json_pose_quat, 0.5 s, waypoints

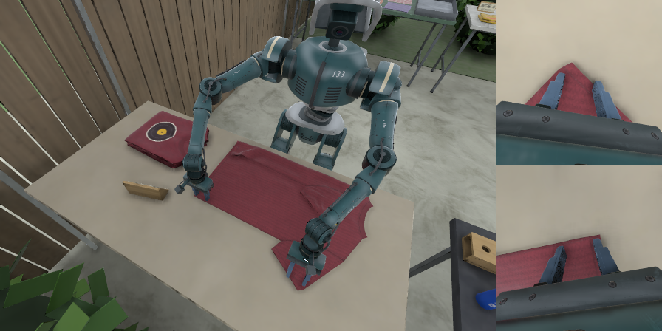R 587 -274 815, 0 2 -100, 0 -100 -2, 44. L 703 197 817, 44 1 -90, 0 -100 -1, 46. Base. Camera 978 138 1661, -57 -29 -77, -47 88 2
{"right": {"position": [0.587, -0.274, 0.815], "rotation": [0.008, -1.000, 0.002, -0.001], "gripper": 0.044}, "left": {"position": [0.703, 0.197, 0.817], "rotation": [0.005, -0.974, 0.002, -0.226], "gripper": 0.046}, "base": [0.000, 0.000, 0.000]}

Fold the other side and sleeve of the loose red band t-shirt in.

{"right": {"position": [0.587, -0.274, 0.810], "rotation": [0.007, -1.000, 0.002, -0.001], "gripper": 0.047}, "left": {"position": [0.703, 0.197, 0.813], "rotation": [0.006, -0.974, 0.003, -0.224]}}
